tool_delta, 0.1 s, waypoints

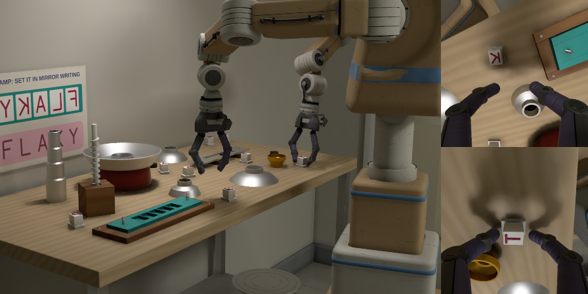R 260 476 2048, -12 99 -10, 62 -1 -79, 40, tips 0 -29 146, 0 28 147. L -21 414 1684, 0 100 0, -83 0 -56, 41, tips 0 29 146, 0 -28 146. Base. Camera 1280, 0 21 98, 100 -1 0

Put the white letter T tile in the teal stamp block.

R500499499500518500501t500499500i500500500 L500500500500500501501t500500500i500500500 B500500500
